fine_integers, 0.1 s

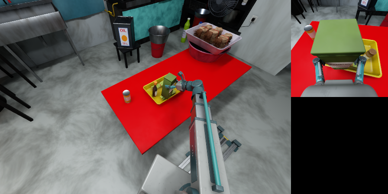R 659 367 232, 17 85 -50, 98 -20 -1, 67. Base. Camera 18 207 926, 51 30 -81, 51 -86 0
65861,36724,23243,-17706,-14393,-10136,6672,0,0,0

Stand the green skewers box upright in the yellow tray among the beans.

71705,40398,23243,-18722,-13458,-10856,6116,-11,6,0
